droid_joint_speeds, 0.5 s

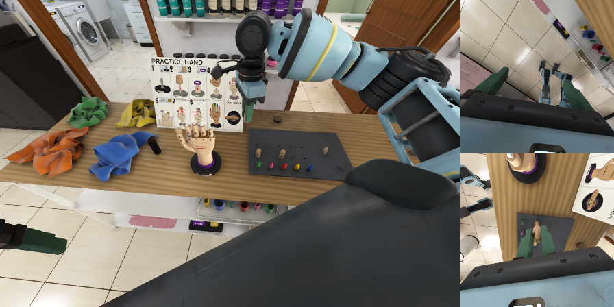R joints 119 44 -81 97 93 -101 -27, 522 -241 1011, -1 -1 -100, 99 -17 -1, 17. L joints 125 66 -78 139 -72 101 -105, 327 263 1032, 0 0 -100, 0 -100 0, 110. Torso joints 412. Base. Head -24 51. Camera 180 -31 1313, 57 -26 -78, -41 -91 0

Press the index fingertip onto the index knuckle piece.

[0.15, -0.66, -0.03, -0.47, 0.05, -0.03, 0.60, 1.00, 0.00, 0.00, 0.00, 0.00, 0.00, 0.00, 0.00, 0.00, 0.000, 0.000, 0.000, 0.000, 0.00, 0.00]
